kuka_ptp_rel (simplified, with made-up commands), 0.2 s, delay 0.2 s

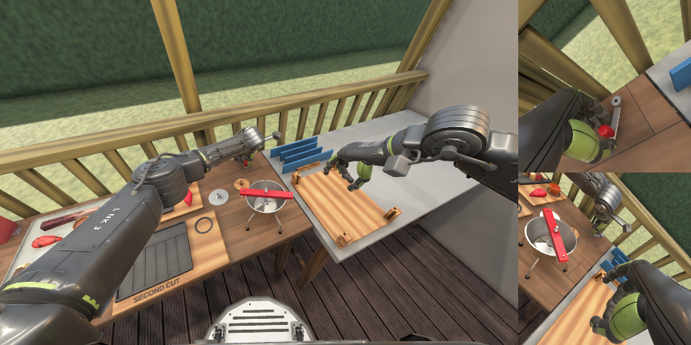R joints 73 73 -57 130 -96 72 -158, 399 -227 215, 0 0 -100, 82 57 0, 27, tips 15 22 124, 21 94 126, 6 33 110, -12 70 122, -28 72 109. L joints 77 0 -88 45 43 -71 79, 671 38 33, 0 0 -100, -91 -41 0, 24, tips 14 -30 125, 22 -69 127, 4 -69 127, -12 -73 122, -28 -76 109. Torso joints 284. Base. Camera 103 -4 559, 69 -1 -72, -2 -100 0

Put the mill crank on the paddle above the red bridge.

R: GRIP(26.2)
L: GRIP(0.0)
L: SET_thumb({thumb_x -0.3, thumb_y -1.7, thumb_z -0.2})
L: SET_index({index_x -0.5, index_y 4.2, index_z -1.0})
L: SET_middle({middle_x 0.4, middle_y 3.3, middle_z -0.9})
